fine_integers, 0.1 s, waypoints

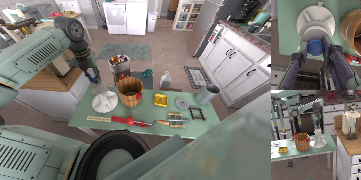R 660 9 860, 0 0 -100, -37 -93 0, 31. Base. Camera 224 -34 1220, 56 -28 -78, -45 -90 0
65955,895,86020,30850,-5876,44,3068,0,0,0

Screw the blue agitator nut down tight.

65873,912,86024,24948,-19054,34,77,-16,-28,4
